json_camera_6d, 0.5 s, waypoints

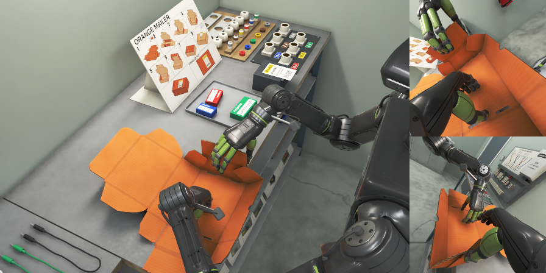R 85 80 1195, -21 82 54, -79 19 -59, 88, tips 14 -4 125, 21 99 125, 4 99 125, -12 100 122, -28 100 105. L -13 229 1177, 0 73 68, -40 62 -68, 57, tips 15 -10 124, 21 -82 125, 4 -82 125, -12 -83 122, -28 -85 109. Base. Camera 1797, 0 -74 -67
{"right": {"position": [0.085, 0.080, 1.195], "rotation": [0.583, 0.546, -0.602, -0.785, 0.187, -0.590], "gripper": 0.088, "thumb": [0.014, -0.004, 0.125], "index": [0.021, 0.099, 0.125], "middle": [0.004, 0.099, 0.125], "ring": [-0.012, 0.100, 0.122], "little": [-0.028, 0.100, 0.105]}, "left": {"position": [-0.013, 0.229, 1.177], "rotation": [0.918, 0.272, -0.289, -0.397, 0.622, -0.675], "gripper": 0.057, "thumb": [0.015, -0.010, 0.124], "index": [0.021, -0.082, 0.125], "middle": [0.004, -0.082, 0.125], "ring": [-0.012, -0.083, 0.122], "little": [-0.028, -0.085, 0.109]}, "base": [0.000, 0.000, 0.000]}

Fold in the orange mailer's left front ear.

{"right": {"position": [0.136, 0.082, 1.193], "rotation": [0.583, 0.540, -0.607, -0.785, 0.181, -0.592], "gripper": 0.090, "thumb": [0.015, -0.006, 0.124], "index": [0.021, 0.098, 0.125], "middle": [0.004, 0.099, 0.125], "ring": [-0.012, 0.100, 0.122], "little": [-0.028, 0.100, 0.105]}, "left": {"position": [-0.012, 0.240, 1.183], "rotation": [0.918, 0.270, -0.291, -0.397, 0.617, -0.679], "gripper": 0.054, "thumb": [0.015, -0.012, 0.124], "index": [0.021, -0.081, 0.125], "middle": [0.004, -0.082, 0.126], "ring": [-0.012, -0.082, 0.121], "little": [-0.028, -0.085, 0.109]}, "base": [0.000, 0.000, 0.000]}
